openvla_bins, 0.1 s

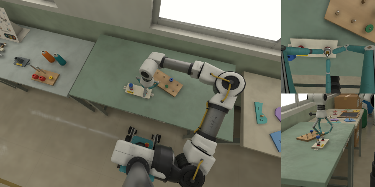R 40 -20 932, 0 36 93, 72 65 -25, 32, tips 0 -22 167, 19 11 168, -19 11 167. Camera 1805, 0 -36 -93

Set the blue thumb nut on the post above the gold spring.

143 120 128 128 117 99 52 128 128 128 128 128 128 128 128 128
